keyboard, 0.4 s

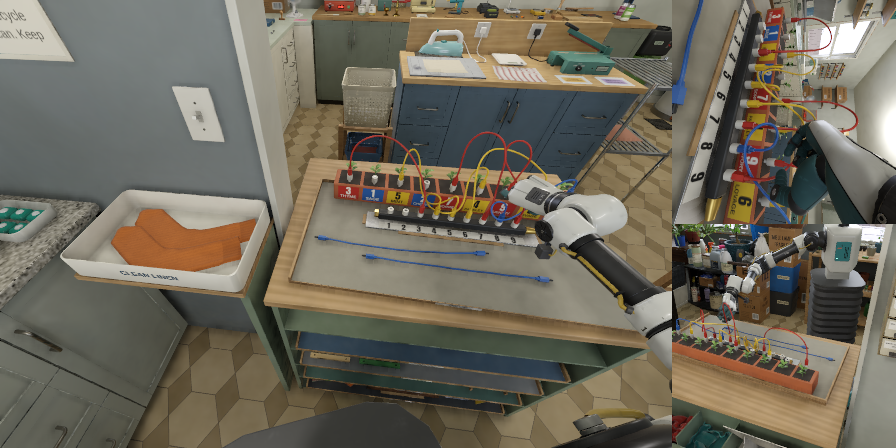R 491 501 562, 46 66 60, -72 -12 68, 11, tips 17 29 106, 17 66 108, 7 44 74, -10 40 66, -22 40 59. Base. Head -13 45. Camera 644, 0 72 69, 100 0 0

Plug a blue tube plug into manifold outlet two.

> a23 f17 s26 k14 e10 j16
